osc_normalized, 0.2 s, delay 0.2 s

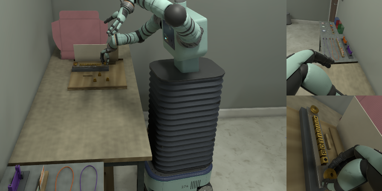R 413 -334 60, 0 0 -100, 54 -84 0, 20, tips 14 23 105, 18 56 105, 4 55 106. L 484 234 458, 76 -17 -63, -2 -97 24, 81, tips 13 10 103, 18 -89 104, 3 -89 105. Base. Camera 718 1663 860, -24 -85 -46, -96 26 2

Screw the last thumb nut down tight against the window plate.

[-0.002, 0.000, 0.008, 0.001, 0.001, 0.264, 0.33, 0.000, -0.013, 0.001, 0.000, 0.012, 0.001, 0.000, 0.009, 0.002, 0.000, 0.000, 0.000, 0.000, 0.000, 0.000, -1.00, 0.000, 0.000, 0.000, 0.000, 0.000, 0.000, 0.000, 0.000, 0.000, 0.000, 0.000, 0.000]
